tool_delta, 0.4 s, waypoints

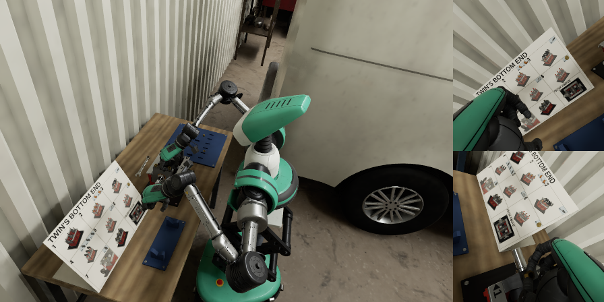R -139 935 948, 0 100 1, -89 1 -46, 0, tips 17 36 106, 20 57 108, 6 43 65, -9 41 57, -21 41 52. L -141 830 644, 0 100 -1, 97 0 -24, 22, tips 15 -21 124, 15 -72 125, 6 -43 74, -10 -40 66, -21 -39 60. Base. Camera 1112, 9 63 77, 99 -14 0

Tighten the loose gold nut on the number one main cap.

R499498500500501602501t503514491i501486491m500501498r499502498l500501498 L501500501500500500500t500500500i500500500m500500499r500500500l500500500 B500500500
